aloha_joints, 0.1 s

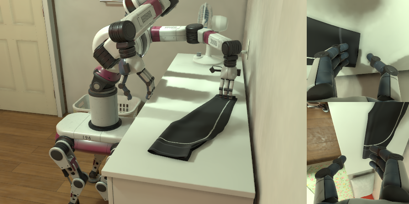R joints 161 -11 -91 127 62 -78 -113, 388 -504 976, 24 0 -97, 97 -1 24, 59, tips 0 -40 145, 23 38 147, 0 38 147, -23 38 147. L joints 123 1 83 58 -83 -88 -44, 712 -26 824, 1 3 -100, 17 98 3, 46, tips 0 32 145, 23 -32 147, 0 -32 146, -23 -31 146. Torso joints 68. Camera 682 -1517 1400, -21 89 -40, 97 23 0
[2.140, 0.012, 1.448, 1.004, -1.449, -1.537, -0.760, 0.36, 0.000, 0.032, 0.145, 0.023, -0.032, 0.147, 0.000, -0.032, 0.146, -0.023, -0.031, 0.146, 2.808, -0.189, -1.580, 2.216, 1.090, -1.359, -1.971, 0.47, 0.000, -0.040, 0.145, 0.023, 0.038, 0.147, 0.000, 0.038, 0.147, -0.023, 0.038, 0.147, 0.068]

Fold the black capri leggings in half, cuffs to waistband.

[2.150, 0.152, 1.443, 1.171, -1.459, -1.534, -0.681, 0.37, 0.000, 0.032, 0.145, 0.023, -0.032, 0.147, 0.000, -0.031, 0.147, -0.023, -0.030, 0.147, 2.811, -0.191, -1.583, 2.215, 1.088, -1.362, -1.970, 0.48, 0.000, -0.040, 0.145, 0.023, 0.038, 0.147, 0.000, 0.038, 0.147, -0.023, 0.038, 0.147, 0.067]
